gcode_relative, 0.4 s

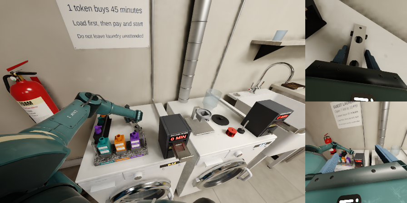R 250 -241 536, 59 80 -7, 81 -59 6, 110. L 579 462 23, 37 66 -65, 88 -48 1, 54. Base. Head 25 34. Camera 109 37 594, 75 35 -56, 42 -91 0

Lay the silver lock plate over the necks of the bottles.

T2 G91 G1 X-0.4 Y0.5 Z-0.6 A0.0 B0.0 C0.0 S28.4
